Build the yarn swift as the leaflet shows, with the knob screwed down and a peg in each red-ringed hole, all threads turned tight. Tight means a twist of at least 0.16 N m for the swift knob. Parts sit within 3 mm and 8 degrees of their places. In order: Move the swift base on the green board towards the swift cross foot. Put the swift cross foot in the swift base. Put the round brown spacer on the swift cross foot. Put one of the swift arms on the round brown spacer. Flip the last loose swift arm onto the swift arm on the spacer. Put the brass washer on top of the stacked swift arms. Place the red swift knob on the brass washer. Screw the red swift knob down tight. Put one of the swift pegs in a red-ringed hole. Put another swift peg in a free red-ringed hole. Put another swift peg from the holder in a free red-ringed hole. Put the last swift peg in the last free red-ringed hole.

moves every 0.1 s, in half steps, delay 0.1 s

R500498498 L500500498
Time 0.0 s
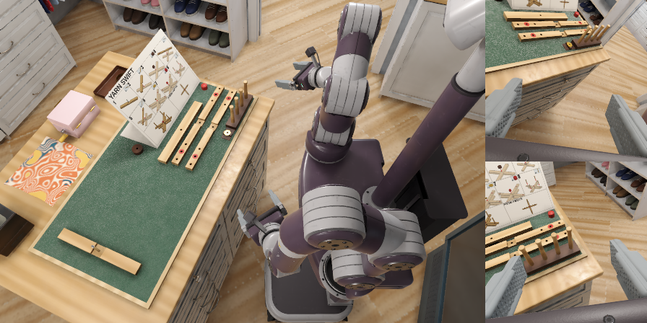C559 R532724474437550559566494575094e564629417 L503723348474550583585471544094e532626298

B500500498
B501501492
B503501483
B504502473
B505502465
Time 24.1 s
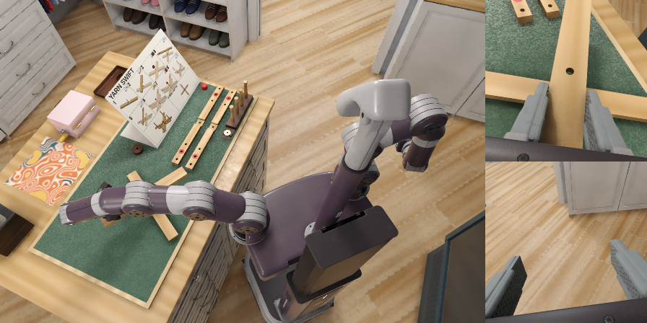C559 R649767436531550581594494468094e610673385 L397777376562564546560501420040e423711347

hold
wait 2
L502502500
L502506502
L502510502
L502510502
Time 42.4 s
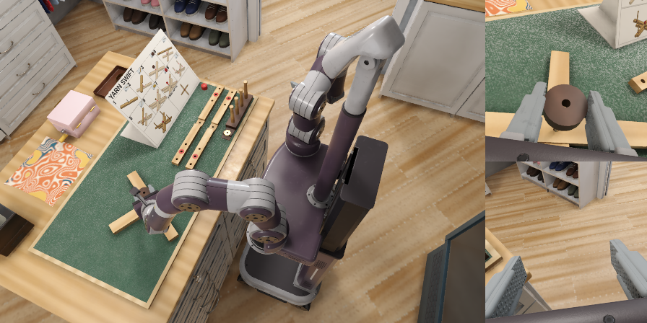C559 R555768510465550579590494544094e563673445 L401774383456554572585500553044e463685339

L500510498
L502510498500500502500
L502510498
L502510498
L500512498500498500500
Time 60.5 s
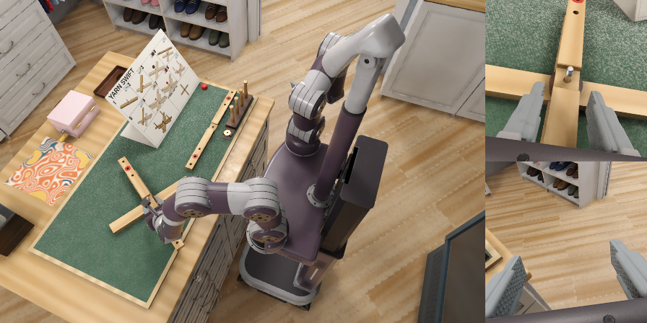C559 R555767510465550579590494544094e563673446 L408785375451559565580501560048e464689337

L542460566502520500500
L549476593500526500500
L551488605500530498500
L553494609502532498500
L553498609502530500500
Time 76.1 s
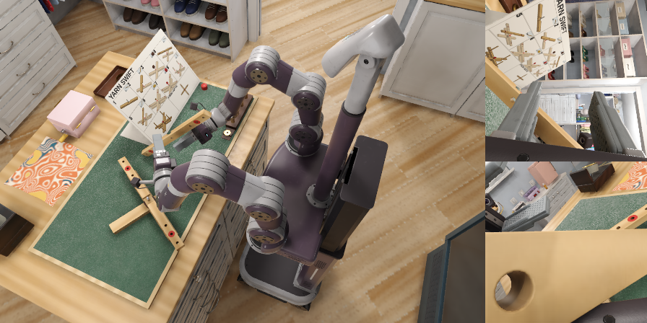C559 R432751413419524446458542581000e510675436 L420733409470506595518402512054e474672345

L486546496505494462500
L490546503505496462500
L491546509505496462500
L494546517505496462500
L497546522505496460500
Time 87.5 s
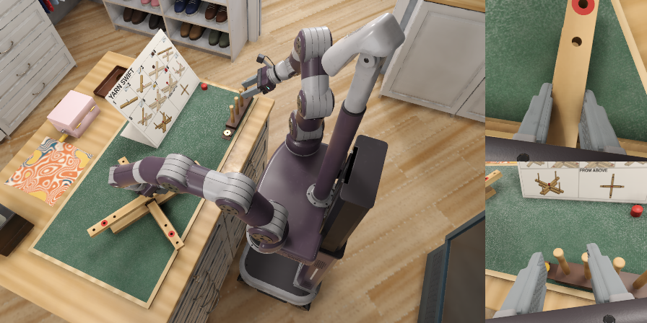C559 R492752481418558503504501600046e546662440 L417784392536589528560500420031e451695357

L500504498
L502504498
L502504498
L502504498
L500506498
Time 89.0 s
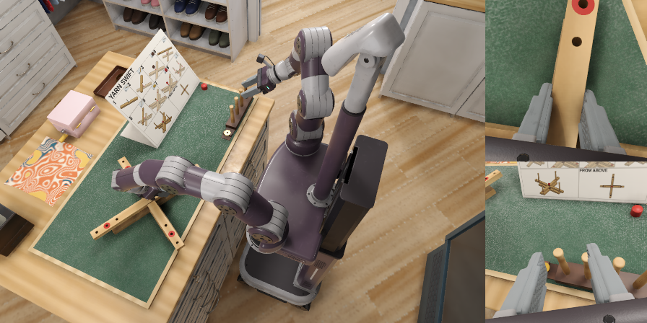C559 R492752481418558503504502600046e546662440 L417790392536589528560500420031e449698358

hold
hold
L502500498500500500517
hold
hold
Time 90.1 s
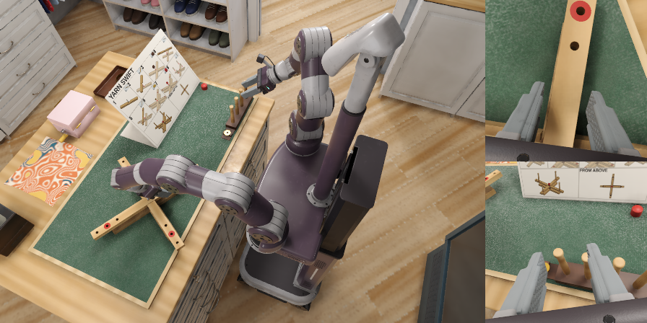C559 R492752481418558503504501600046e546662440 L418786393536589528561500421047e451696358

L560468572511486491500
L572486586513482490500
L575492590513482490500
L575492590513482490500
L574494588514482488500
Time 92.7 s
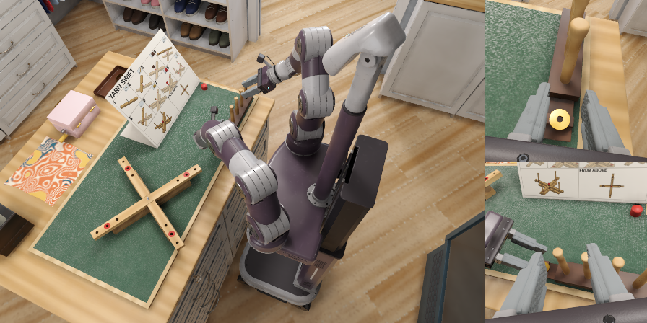C559 R493752481418558503504502600046e546662440 L476784465531560573592500461036e481697385

hold
L500508496
L501522494
L501534494
L500538496
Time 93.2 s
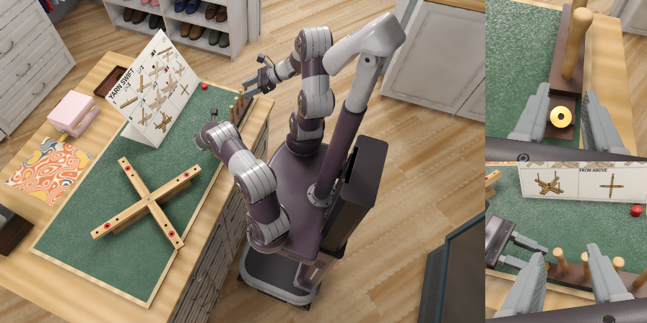C559 R493752481418558503504502600046e545662440 L476788465531561573592500460036e480698385

L500534498
L500528498
L502516496
hold
hold
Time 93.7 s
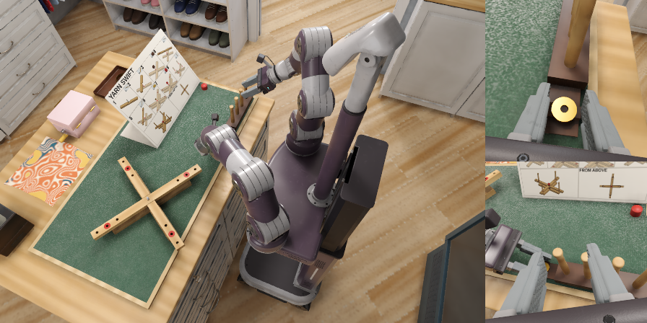C559 R492752481418558503504502600046e545662440 L476795465532560573592500460036e479704387

hold
L500500498500500500464
hold
hold
hold
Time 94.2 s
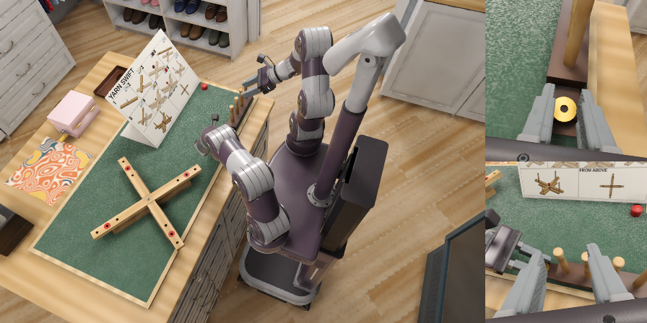C559 R493752481418558503504502600046e545662440 L476795465532560573592500461027e479704387

L500494498
L500482498
L500460498
L500442496
L500440496
L500452498
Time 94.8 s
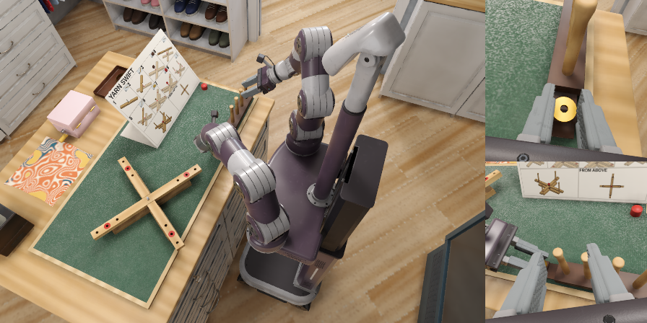C559 R492752481418558502504502600046e545662440 L476788465531560573592500461027e480699385

L500470500
L502486498
hold
hold
hold
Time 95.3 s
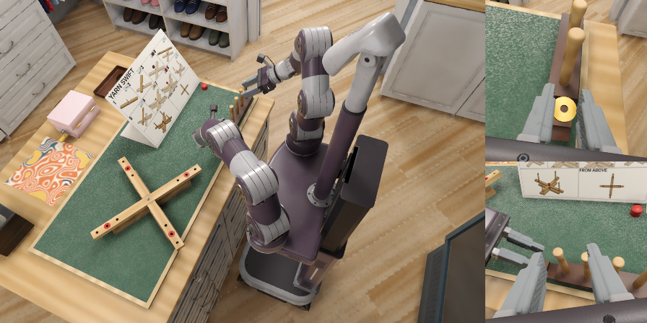C559 R492752481418558503504502600046e545662440 L476781465532560573592500461027e481694384

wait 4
L488496484500498500500
L476492469500496500500
L456490448500492500500
L442488432500490500500
L433488421500488500500
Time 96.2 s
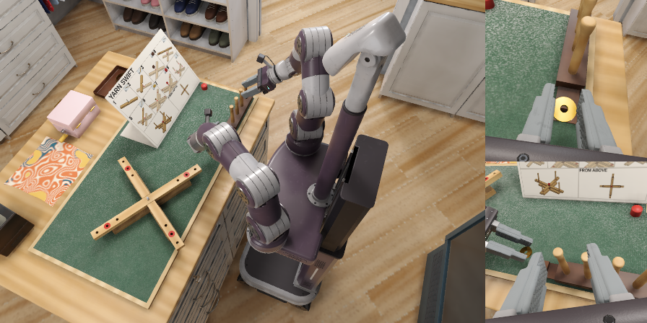C559 R492752481418558502504502600046e545662440 L469780458528560575593500465027e480692380

R498500500 L429486419500488500500
R487504508500502498500 L429488419500488500500
R473510521e486502533 L429488419500488500500e485494474
R451522540500504500500e473514551 L428490418498488500500
R433530556502506500500e462526562 L428492418498488500500
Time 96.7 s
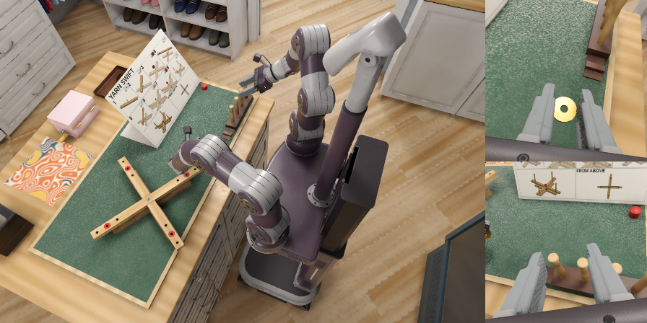C559 R488754484419558503505502600046e544662443 L451776437520560578597500475027e473688367

R421536565502508498500e454536561 L426494418498488500500
R419534567 L426494416500488500500
R421538569502506500500 L428498416500486500500
R423540571502508500500 L428500416500486500500
R429544572 L428502416498488500500
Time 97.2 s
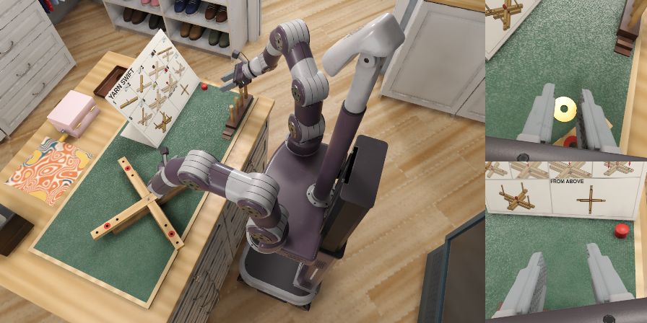C559 R468764502420559507509501600046e532671460 L431775416511560580599500486027e467687355

R432548574502506500500 L426504416498488500500
R436552577 L428506416500486500500
R440554575502506500500 L428506416500486502500
R444556574 L429504419500488502500
R451554570 L435506423500488500500
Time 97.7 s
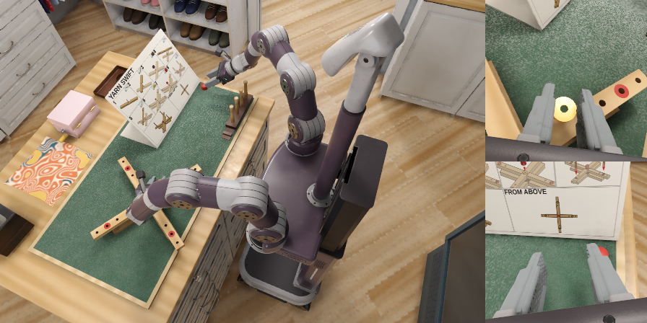C559 R450778521421560509513501599046e519688476 L412777395502560580600500498027e458691344

R461542556 L449504441500490500500
R475526539 L467502460
R490510519 L484500480498496500500
R499502506
hold
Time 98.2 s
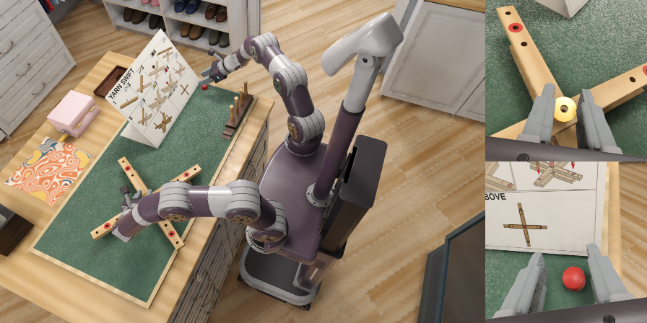C559 R442787532420560510513501599046e513702484 L402778384498560580600499504027e453695337

hold
R500498500500502500500
hold
hold
hold
hold
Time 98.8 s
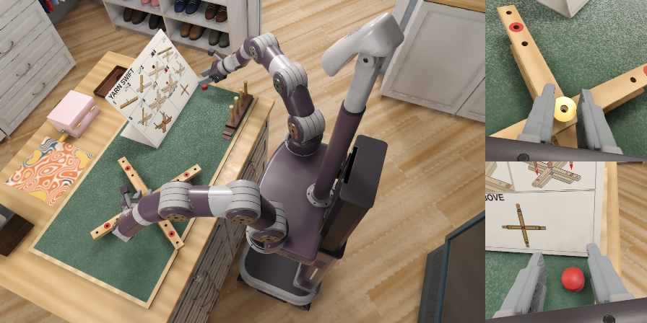C559 R442787532421560511514501599046e513702484 L402778384497560580600499504027e453695337

L502502500502500502500
L502506500
L504508499
L502508498
L502510498
L502510498
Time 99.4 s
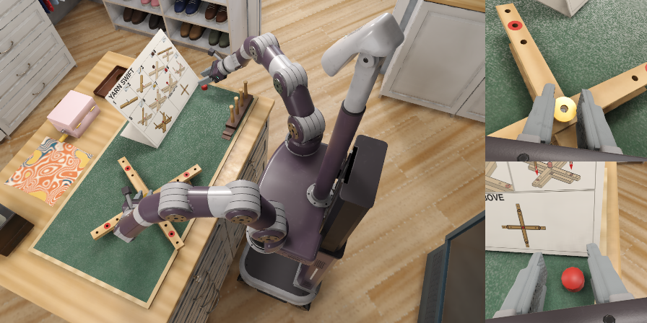C559 R442787532421560511514501599046e513702484 L403780384497560580600500504027e453696337

L502510498
L502508498
L502508498
L502510498
L500508498
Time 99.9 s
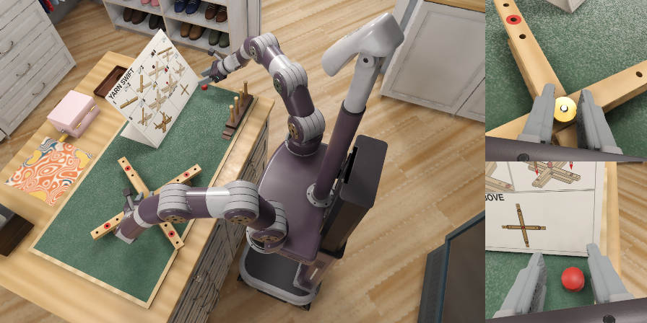C559 R442787532421560511514501599046e513702484 L403782384497560580600500504027e452698337

L496504500
L496506498
L501506494
L505500495500500502500
L508498499
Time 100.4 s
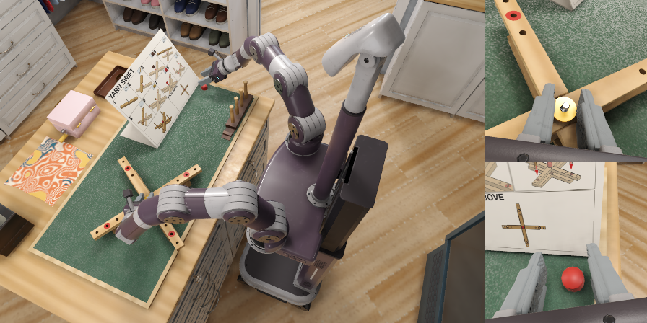C559 R442787532421560511514501599046e513702484 L402784384497560580600500504027e451699336

L508496503
L503498504
L500500502
L500504498
L500504498
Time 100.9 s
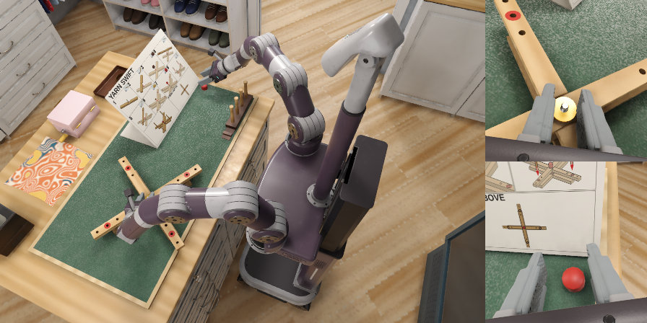C559 R442787532421560511514501599046e513702484 L403784384497560580600501503027e452698337

hold
hold
L500498498500500500500
hold
hold
hold
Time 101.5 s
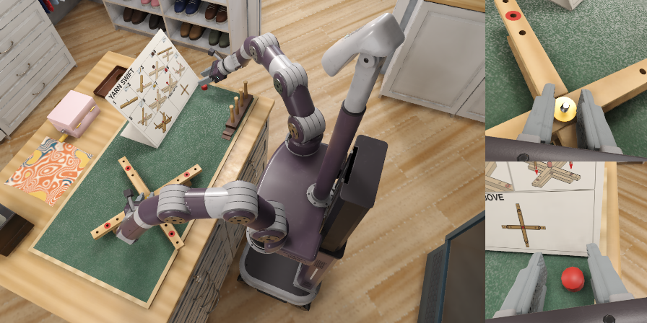C559 R442787532421560511514501599046e513702484 L403784384497559580600500503027e451699337

R502510498 L502500498500500500515
R500524500502498502500 L502500498500500500509
R500536500
R500540500
R500538498
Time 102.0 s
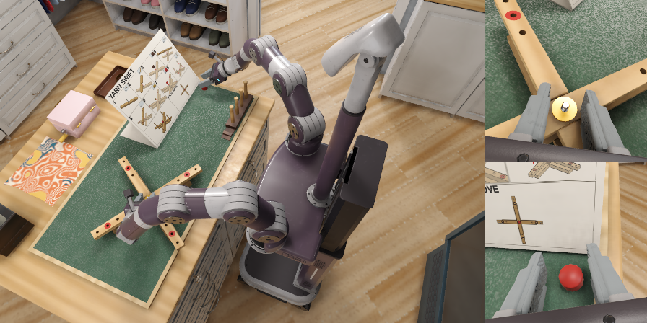C559 R442791532420559511513500599046e513706486 L403784384497559580600500503036e451699337

R502530496 L500498498
R502516498 L501486494
R502504498500500500460 L504472486
R502496498500500500460 L517456474
R502496498500500500468 L533450462500498500500
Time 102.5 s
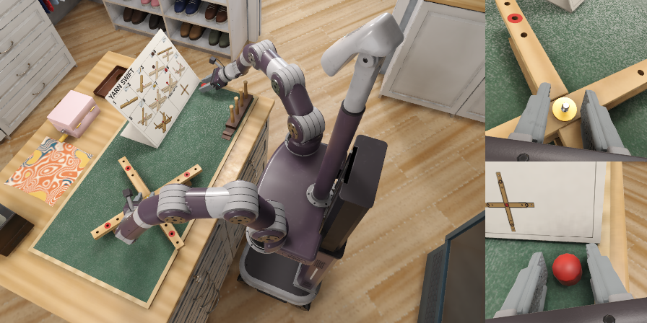C559 R442798532420559511513500599031e512712487 L403782383497560580600500503036e452697336

L556460453
L573474447502496500500
L584482444502496498500
L584484444500496498500
L583484446500496498500
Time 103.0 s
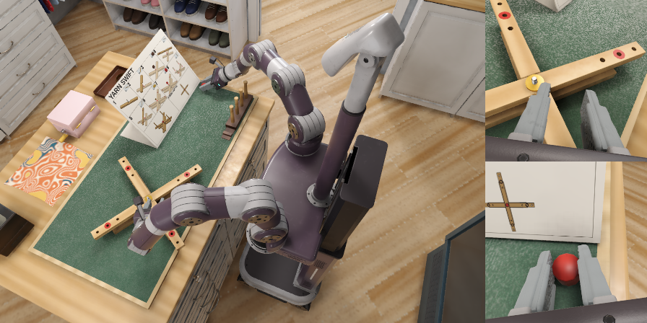C559 R442798532420559510513501599028e512712487 L417773371494559581600501507036e465686330

R502496498 L583486446502496498500
R502484498 L581486446
R500470498 L573488451500498498500
R500452498 L557490463500498498500
R500442498 L539494475
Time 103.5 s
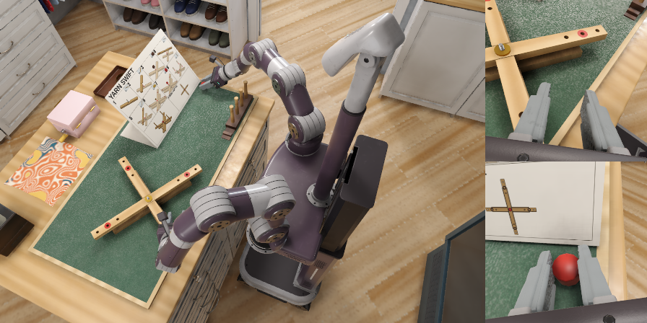C559 R442795532420559511513500599028e512709486 L437769358490558581599501512036e479678324

R500444498 L520496486
R500460498
R500478498
L502500498500500500500
hold
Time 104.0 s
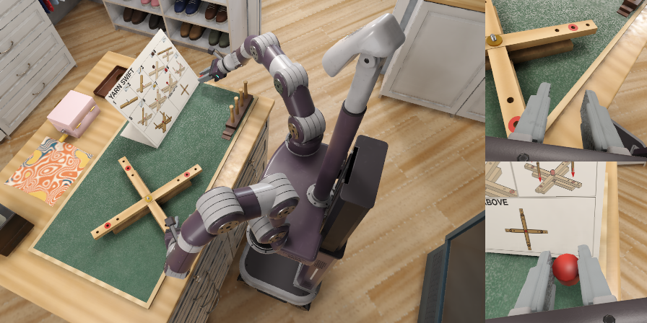C559 R442785532420559511513500599028e513701484 L442768355490558581599500512036e482677323

hold
L502498498
hold
R499498490
R495496475500498500500
R488492448500492500500
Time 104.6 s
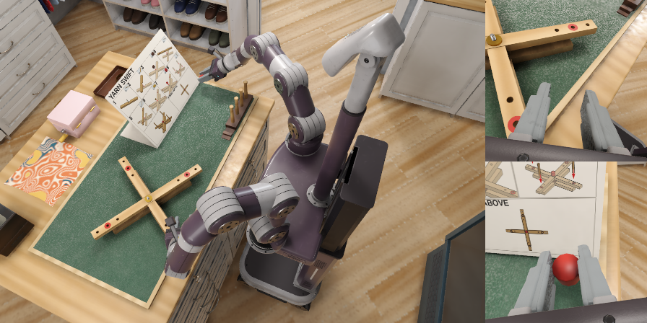C559 R442784532420559511513500599028e513701484 L442768355490558581599500512036e482677323

R480490421500488500500
R474488402500486500500
R471486394500484500500
R471486390500482500500
R471486390498482500500
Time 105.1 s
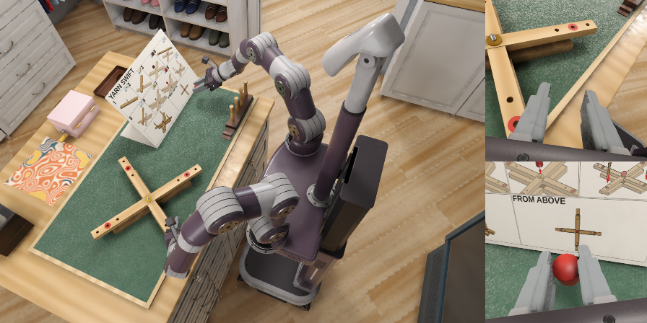C559 R436782512419559503504500600028e510694475 L442768354490558581599500512036e482677323

R471488390498482500500
R471488390498482500500
R471488390500484500500
R471488390500484502500
R471488390498482502500
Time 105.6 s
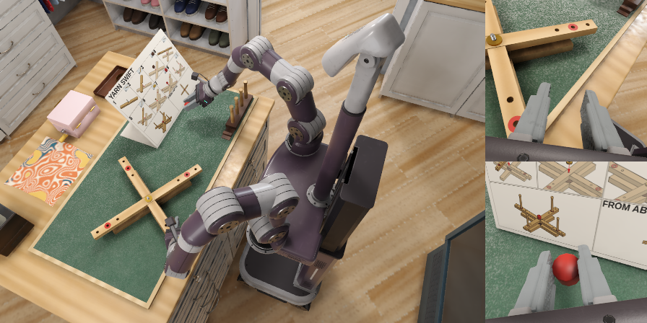C559 R429779484420560492490500599028e506689462 L442768354490558581599500512036e482677323

R473490390498482500500
R473492392500482500500
R473494392500484500500
R473494392498484500500
R473494390498482500500
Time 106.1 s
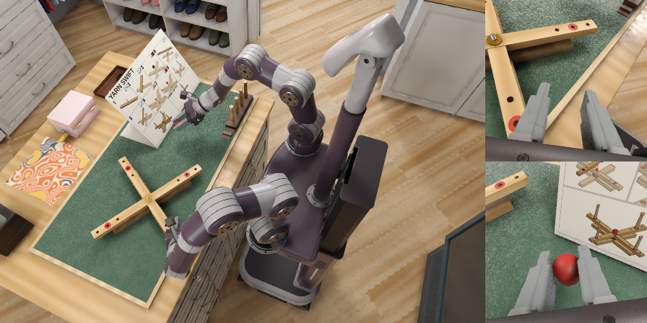C559 R421778456422560480475500597028e501686449 L442768354490558581599500512036e482677323

R473496392500482502500
R473498390500484502500
R473498390500484502500
R473498392498484500500e473504454 Le502500500
R473498392498482500500e473508456
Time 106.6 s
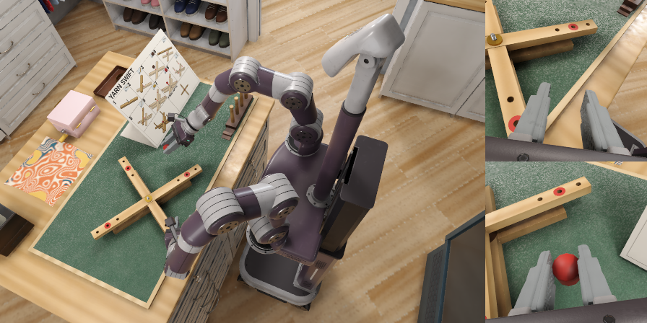C559 R414777427426560469462500592028e497687436 L442768354490558581599500512036e482677323

R473500392500482500500e476512453
R475500394500484502500e478516453
R473498392498484502500e478518453
R475498394498484500500e478520453
R474500398500484500500e477522455
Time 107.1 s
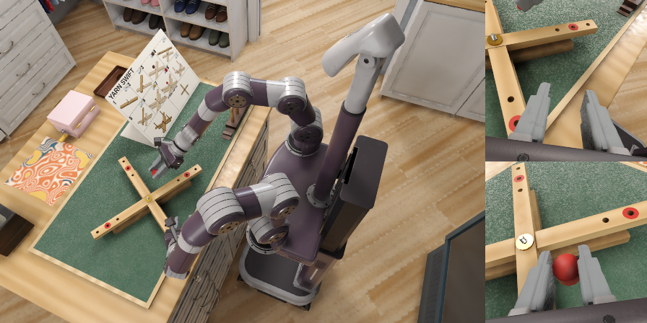C559 R406778399431560459449500586028e490690424 L442768354490558581599500512036e483677323

R478500415500486502500e479518461
R486500438500490502500e483512472 Le498498498
R493498463
hold
hold
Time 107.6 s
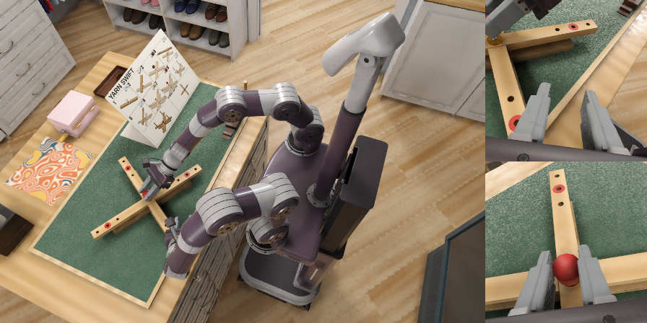C559 R401779379436560452440500580028e486694415 L442768354490558581599500512036e482677323

R502496502
hold
hold
hold
R503496504
hold
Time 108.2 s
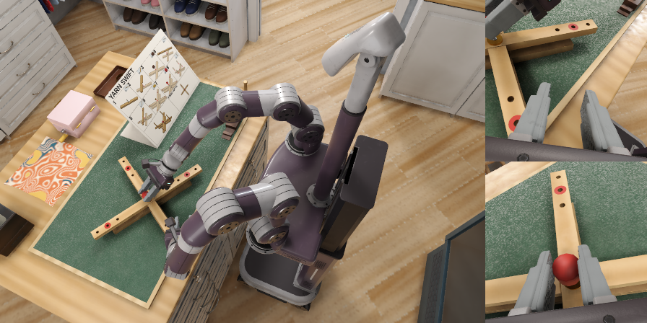C559 R401779379436560452440500580028e486694415 L442768354490558581599500512036e482677323

R503498504
hold
hold
R502498500
R502500500
R500504498498498500500
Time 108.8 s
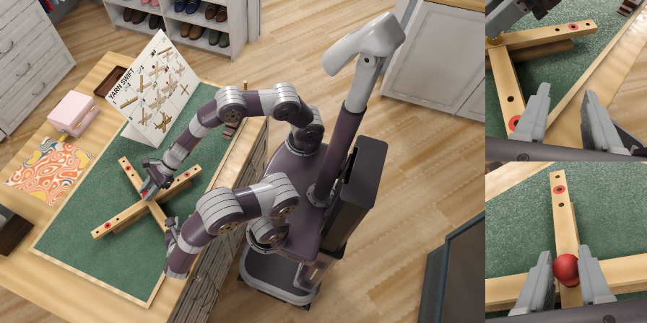C559 R401779380436560452440500580028e486694415 L442768354490558581599500512036e482677323

R500508500
R500510500
R502510502
R504508500
hold
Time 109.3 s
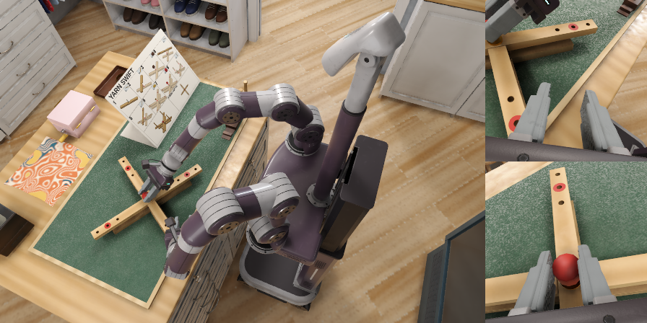C559 R400781379436559451439501580028e485696415 L442768354490558581599500512036e482677323

R502502500
hold
hold
R502498500500500500518
hold
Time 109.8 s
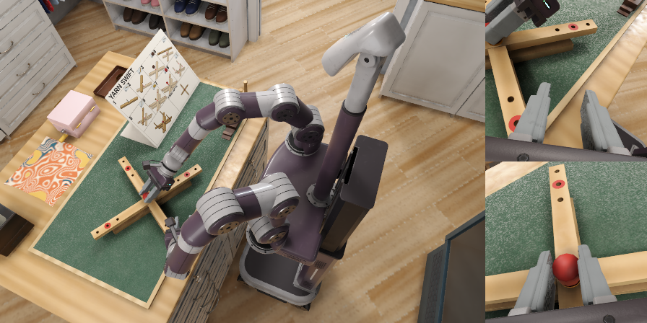C559 R401782379436559451439500580028e484696415 L442768354490558581599500512036e482677323

hold
hold
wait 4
R506490503
R509474507
R522460517
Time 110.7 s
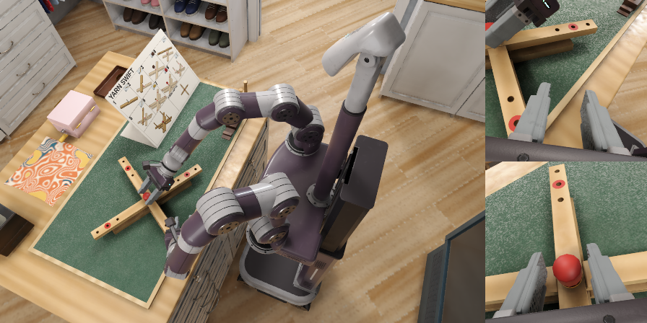C559 R401781379436560451439500580046e484696415 L442768354490558581599500512036e482677323

R544454534
R566460551
R581476562
R588492569
R590498572
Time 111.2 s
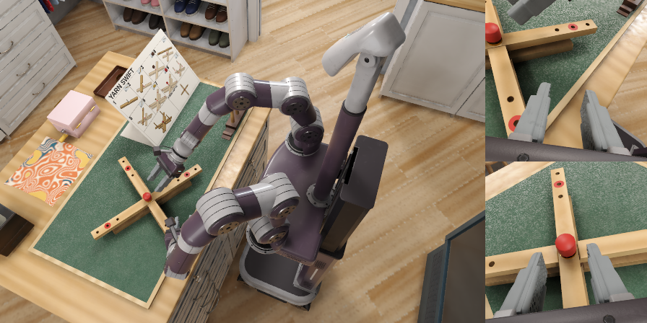C559 R413772389436559451440500580046e494684421 L442768354490558581599500512036e482677323

R590498572
R590496570
R592496570
R592498570
R590498572
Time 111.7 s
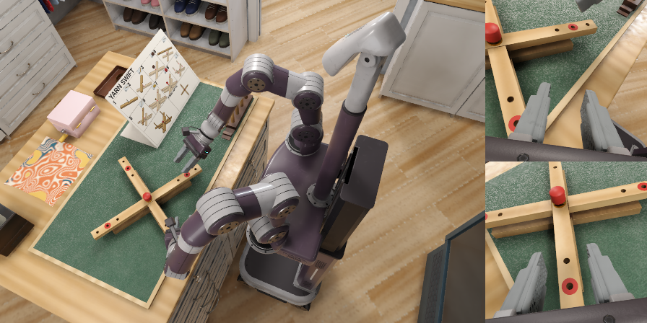C559 R436771408436559451440500580046e507677431 L442768354490558581599500512036e482677323

R590498570
R590496570
R590496570
R590498570
R590498572
